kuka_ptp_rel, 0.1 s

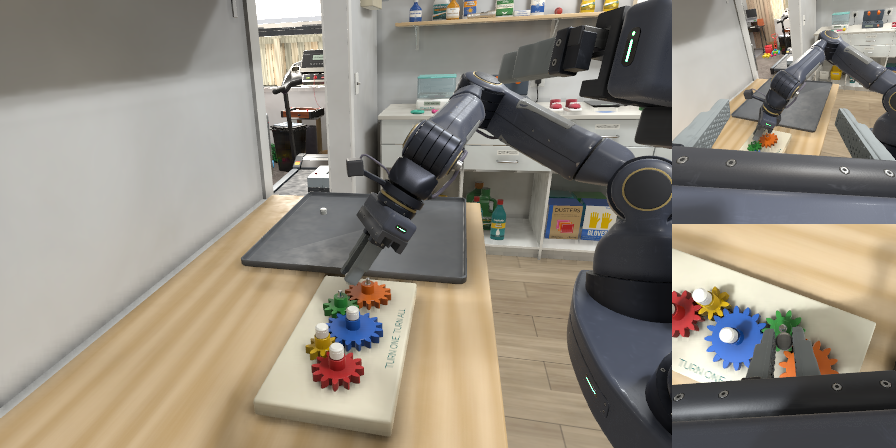R joints 17 58 68 104 84 -64 60, 526 14 92, 51 24 -82, 42 -91 0, 17. L joints 22 -20 -16 109 58 101 65, 289 242 391, 38 -92 -13, -92 -35 -20, 110. Torso joints 502. Camera 389 637 424, 23 -90 -36, -97 -23 -4

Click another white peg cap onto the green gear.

R: PTP_REL {A1 -0.56, A2 0.67, A3 -0.59, A4 -0.94, A5 -0.37, A6 0.25, A7 -0.24}
R: GRIP(0.0)
